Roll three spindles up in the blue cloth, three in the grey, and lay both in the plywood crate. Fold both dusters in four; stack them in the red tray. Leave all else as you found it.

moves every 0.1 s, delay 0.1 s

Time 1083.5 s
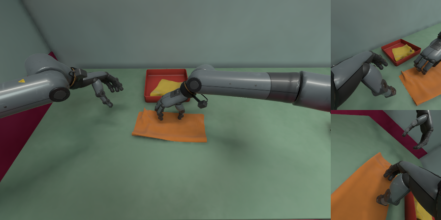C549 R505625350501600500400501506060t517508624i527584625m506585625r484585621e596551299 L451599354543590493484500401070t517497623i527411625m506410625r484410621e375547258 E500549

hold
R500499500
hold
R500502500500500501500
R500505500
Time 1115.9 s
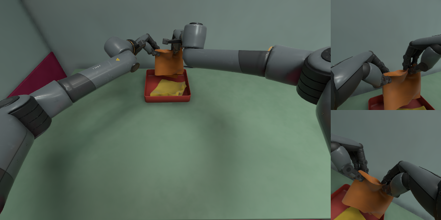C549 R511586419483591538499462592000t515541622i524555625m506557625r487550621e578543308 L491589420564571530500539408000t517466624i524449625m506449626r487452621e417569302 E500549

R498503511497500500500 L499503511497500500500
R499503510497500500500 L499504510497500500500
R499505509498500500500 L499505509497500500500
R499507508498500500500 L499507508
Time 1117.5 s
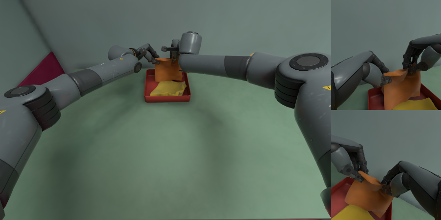C549 R510600422483593531500468595000t515541622i524555625m506557625r487550621e569548310 L489603423564573524500532405000t517466624i524449625m506449626r487452621e424565306 E500549

R500505488 L500505489501500499500
R500505489501500500500 L500505489
R501506490 L500506489501500500500
R500507489 L500506490
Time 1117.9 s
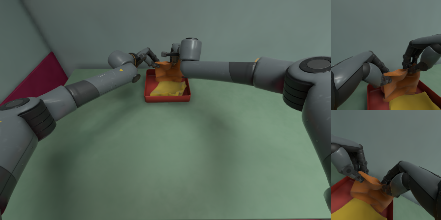C549 R510602417483593532500467594000t515541622i524555625m506557625r487550621e574549309 L490605418564572526501533405000t517466624i524449625m506449626r487452621e419571303 E500549

R500506489 L500506490
R500506490501500500500 L500506490501501500500
R500507490 L499507490
R500507490 L500506490
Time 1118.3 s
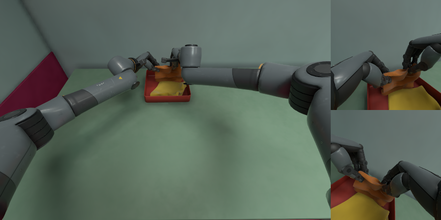C549 R510605413483593533500466594000t515541622i524555625m506557625r487550621e578551308 L490608414564572526500534406000t517466624i524449625m506449626r487452621e417576299 E500549

R500507490 L500507489
R500507489 L500507490
R500506489 L500506490
R500506490 L500506490
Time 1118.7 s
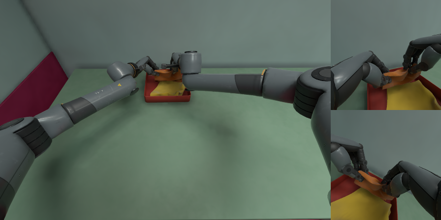C549 R510608408483593533500466594000t515541622i524555625m506557625r487550621e581553307 L490611409564572526500534406000t517466624i524449625m506449626r487452621e414581296 E500549

R500507490 L500507490
R500507490e505501498 L500506490
R500506490e505500498 L500507489
R501506490e505502498 L500507489
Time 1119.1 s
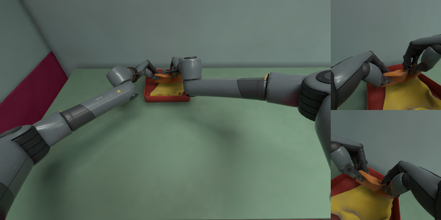C549 R510610404483593533500466594000t515541622i524555625m506557625r487550621e583554305 L490614405564572526500534406000t517466624i524449625m506449626r487452621e412585293 E500549

R500506489e505502497 L500505490501499500500
R500506490 L500505491
R500505492 L500505492
R501504495 L500504494
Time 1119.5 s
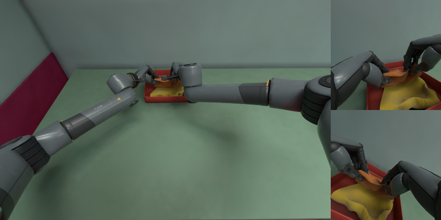C549 R510614399483593533500466594000t515541622i524555625m506557625r487550621e586556304 L490617401564572527501535406000t517466624i524449625m506449626r487452621e412590289 E500549

R500502497 L500502497
R500501498
L500500499
hold
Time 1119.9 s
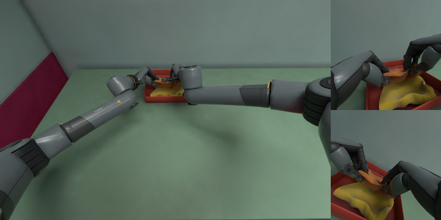C549 R510615398483593533500466594000t515541622i524555625m506557625r487550621e586556304 L490618399564572527501535406000t517466624i524449625m506449626r487452621e411592287 E500549

hold
R500501497501500500500 L500500497
R500502494502499501500 L500501493501500500500
R500503492502499501500 L500501491
R500503492502500500500 L500501492502501500500
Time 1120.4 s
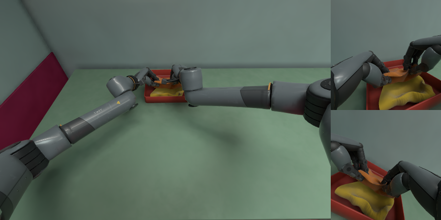C549 R510616397482592534499465594000t515541622i524555625m506557625r487550621e588557303 L490619398564572527501535406000t517466624i524449625m506449626r487452621e411593286 E500549

R500504492 L499502493
R500504493502500500500 L500501493501500499500
L500501495
L501500498501500500500
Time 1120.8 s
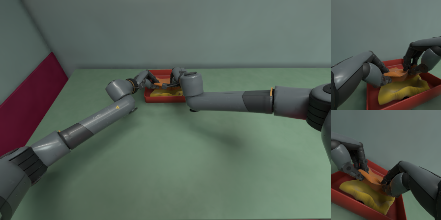C549 R510617394482591537499462593000t515541622i524555625m506557625r487550621e590559302 L490619395564571529501537407000t517466624i524449625m506449626r487452621e410595283 E500549

hold
hold
R500501499 L499500499i499510496m500507496
Lt501489496i500503499m500501498r499494501
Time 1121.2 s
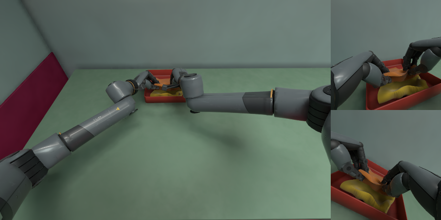C549 R510617394482591537499462592000t515541622i524555625m506557625r487550621e590560302 L490619394564571529501538407000t517466624i524449625m506449626r487452621e410596282 E500549

R501501498 L500499498t500502499i501490501m500487500r499486501
R501502499 Lt500511499i502483501m500482499r498483500
R500502499 Lt500514500i502481499m500485499r498482500
R499501499 L500500499t500510500m500490499r499489499
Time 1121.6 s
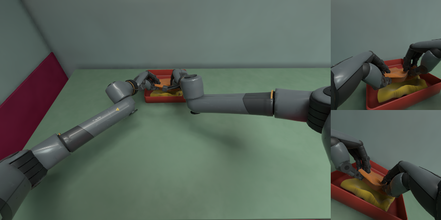C549 R510618393482591537499462592000t515541622i524555625m506557625r487550621e590560301 L490619394564571529501538407018t517471623i525437626m506435625r486437622e410596282 E500549

R500501498 L500499498i501495499
R500502498 Lm500498500
L500499499r500499500
R500501499 L500500499
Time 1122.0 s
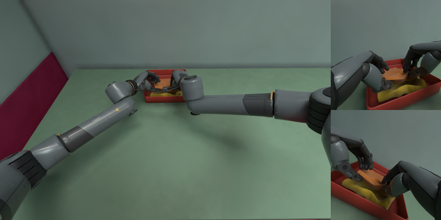C549 R510619393482591537499462592000t515541622i524555625m506557625r487550621e590561301 L490619393564571529501538407032t517478623i526429625m506429625r485429621e409597281 E500549

R500501499
hold
hold
L500498499
R500500500500500499500 L498497497
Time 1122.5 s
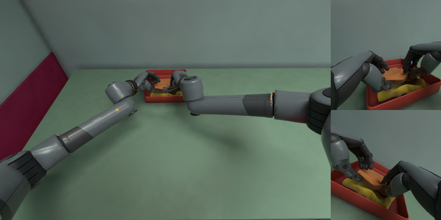C549 R510619392482591537499462592000t515541622i524555625m506557625r487550621e590561301 L490619393564571529501538407033t517478623i526429625m506429625r485429621e409597281 E500549

R499501499500501498500 L496495495e491496499
R499502499500501497500e496496503 L495492494e489495499
R499502499499501497500 L494490493
R499501499499501497500 L493489492499500500500
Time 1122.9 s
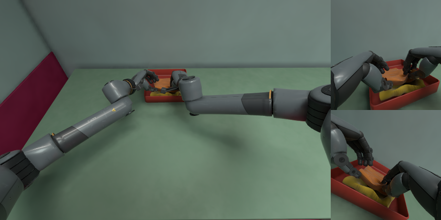C549 R510619392485592537499462593000t515541622i524555625m506557625r487550621e589560302 L488615391564571529501538407033t517478623i526429625m506429625r485429621e406595280 E500549

R500502498500501497500 L492488493498501501500
R500501499500501497500 L491488494498502501500
R499501499500501498500 L490489495498503501500
R499501500500501498500 L489490497497503501500
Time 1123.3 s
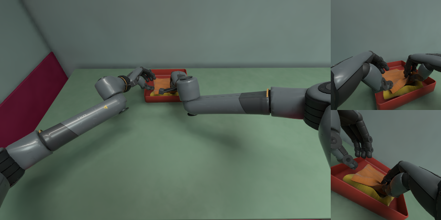C549 R510620392490592537499463593000t515541622i524555625m506557625r487550621e588559303 L484611388564572527499535406033t517478623i526429625m506429625r485429621e400590279 E500549

R500501499500501498500 L488489498497503501500
L488489497497503501500
R500500499500501499500 L488489497497503501500
R500501499500501498500 L489489498497503501500
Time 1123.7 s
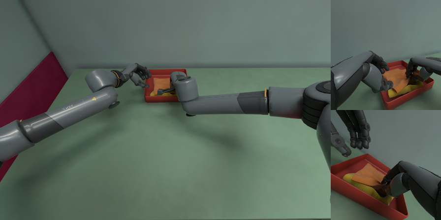C549 R510620391492593537499463593000t515541622i524555625m506557625r487550621e587559303 L479606386564574521495531405033t517478623i526429625m506429625r485429621e394580280 E500549

L489489498496504501500
R499501500500500498500 L488490498496504501500
L489490498497503501500
R500500499500501499500 L491491498498502501500
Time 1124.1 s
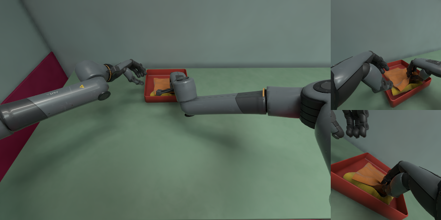C549 R510621391495593537499463593000t515541622i524555625m506557625r487550621e586559304 L474602385564576513489526404033t517478623i526429625m506429625r485429621e389567281 E500549

L494494499498501501500
L496496499499501501500e498486501
Le499491501
R500500500
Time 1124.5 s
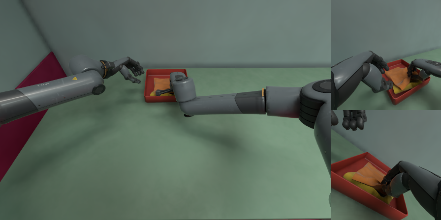C549 R510621391496593537499463593000t515541622i524555625m506557625r487550621e585559304 L471599385563577511487524404033t517478623i526429625m506429625r485429621e388559281 E500549

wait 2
Rt504512496i499492497m500496498r500501500
Rt503500499i500501499m500503499r499509501
R500499499t502487501i501511500m500511500r499513500
Rt502482501i501514500m500513500r499516500
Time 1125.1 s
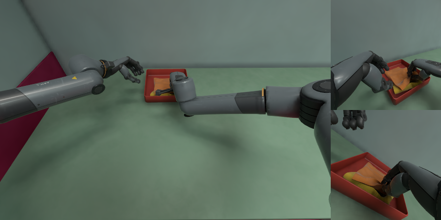C549 R510621391496593537499463593000t515541622i524556625m506558624r487553621e585559304 L471599385563577511487524404033t517478623i526429625m506429625r485429621e387558282 E500549

Rt501483501i501513500
R500500500t500492501i501506500m500504500r499507500
hold
hold
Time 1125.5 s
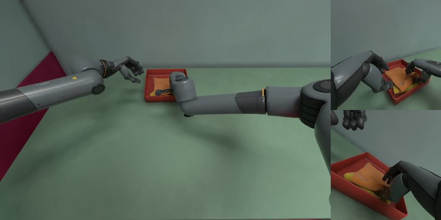C549 R510620391496593537499463593030t517523623i526570624m506570624r485569621e586558304 L471599385563577511487524404033t517478623i526429625m506429625r485429621e387558282 E500549

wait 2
R500499499
hold
R500499499
R500499499
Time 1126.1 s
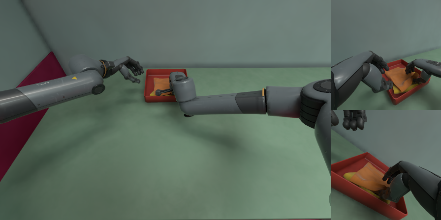C549 R510620391496593537499463593030t517523624i526570624m506570624r485570621e586558304 L471599385563577511487524404033t517478623i526429625m506429625r485429621e388558282 E500549

R500499499
hold
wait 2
R500498500
R500496499
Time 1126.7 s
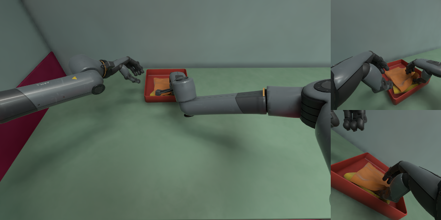C549 R510620390496593537499463593030t517523624i526570624m506570624r485570621e586558304 L471599385563577511487524404033t517478623i526429625m506429625r485429621e387558282 E500549

R501493499
R501490499499499501500
R501487500498499501500
R502485500498499502500e505487499
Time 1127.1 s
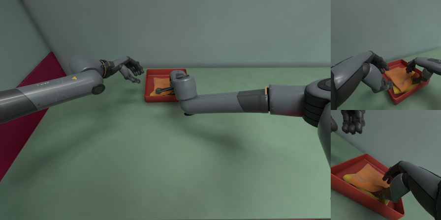C549 R510617390495593536499463593030t517523624i526570624m506570624r485570621e587557304 L471599385563577511487524404033t517478623i526429625m506429625r485429621e388558282 E500549

R504485500498498503500
R507484502497497505500
R512483504495496507500
R516483505494495508500
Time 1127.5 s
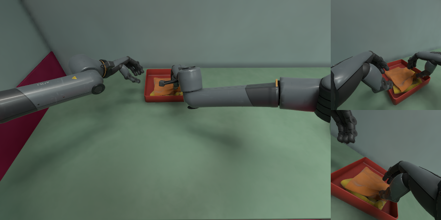C549 R511611390489594533498467594030t517523624i526570624m506570624r485570621e590552302 L471599385563577511487524404033t517478623i526429625m506429625r485429621e388558282 E500549

R518483506494493509500
R519484507494493510500
R522487509493493510500
R523491510493492509500e507478493
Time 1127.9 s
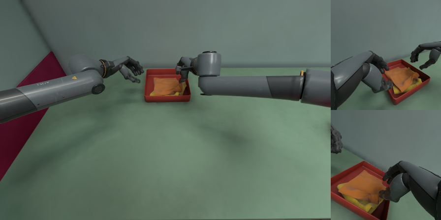C549 R518603393474594523493475597030t517523624i526570624m506570624r485570621e598546298 L471599385563577511487524404033t517478623i526429625m506429625r485429621e387558282 E500549

R522493510493493508500
R522495510493494508500
R521496510494494507500e495485501
R519496509495495506500
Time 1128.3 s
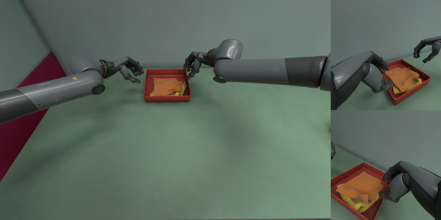C549 R527601397460591509485484598030t517523624i526570624m506570624r485570621e598537296 L471599385563577511487524404033t517478623i526429625m506429625r485429621e387558282 E500549

R515498506495495505500
R510498504497496503500
R505500502498498501500
hold
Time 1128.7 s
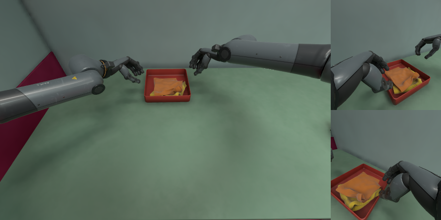C549 R534599399453588500479488597030t517523624i526570624m506570624r485570621e598539296 L471599385563577511487524404033t517478623i526429625m506429625r485429621e387558281 E500549

hold
R500500499500500500500
hold
R499500499
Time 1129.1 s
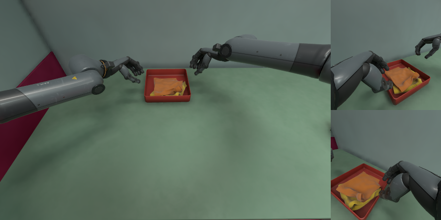C549 R534599400453588499478489597030t517523624i526570624m506570624r485570621e598539297 L471599385563577511487524404033t517478623i526429625m506429625r485429621e388558282 E500549

R496500499499500498500
R491501498498501495500e491488505
R484501497497503493500e485480507
R478502496496504490500e481480508
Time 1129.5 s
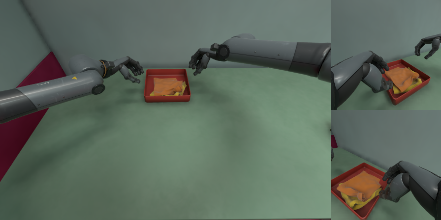C549 R532600399455590498479491597030t517523624i526570624m506570624r485570621e596537297 L471599385563577511487524404033t517478623i526429625m506429625r485429621e387558282 E500549

R474502495496504487500e476482511
R473503495495504487500e472485512
R473504495495504487500e470489512
R474507495496503487500e470492511
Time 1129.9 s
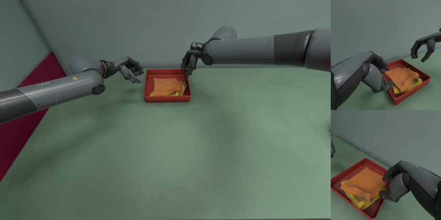C549 R522601397471596494484501599030t517523624i526570624m506570624r485570621e586529302 L471599385563577511487524404033t517478623i526429625m506429625r485429621e388558282 E500549

R475509494496502487500
R477512494495502488500
R479514495495502490500
R482515495496501491500
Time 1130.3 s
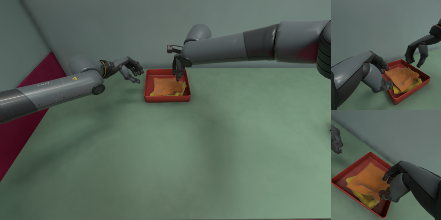C549 R512605394489599488489511599030t517523624i526570624m506570624r485570621e573528307 L471599385563577511487524404033t517478623i526429625m506429625r485429621e388559282 E500549

R486516495497500493500
R490516496498500495500
R494515498499500497500
R497514498
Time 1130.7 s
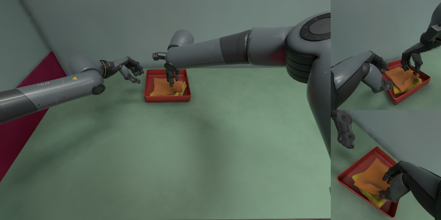C549 R506612392500599483492517598030t517523624i526570624m506570624r485570621e564531309 L471600385563577511487524404033t517478623i526429625m506429625r485429621e388559282 E500549

R500514499
R500512499
R500510499e496502501
R500509499
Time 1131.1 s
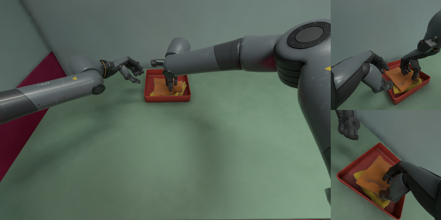C549 R505618392501598483492517598030t517523624i526570624m506570624r485570621e562534310 L471600385563577511487524404033t517478623i526429625m506429625r485429621e387558282 E500549

R500508500
R500507500
R500506499
R500505499
